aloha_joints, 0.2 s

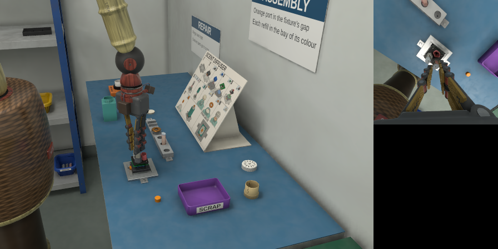R joints -3 16 46 104 1 14 132, 455 26 110, 0 0 -100, 78 -63 0, 18. Torso joints 366. Base. Camera 505 -951 670, 10 89 -45, 99 -11 1
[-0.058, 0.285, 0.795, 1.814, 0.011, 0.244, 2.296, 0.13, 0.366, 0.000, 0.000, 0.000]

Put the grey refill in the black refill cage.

[-0.058, 0.294, 0.800, 1.809, 0.011, 0.235, 2.296, 0.10, 0.366, 0.000, 0.000, 0.000]
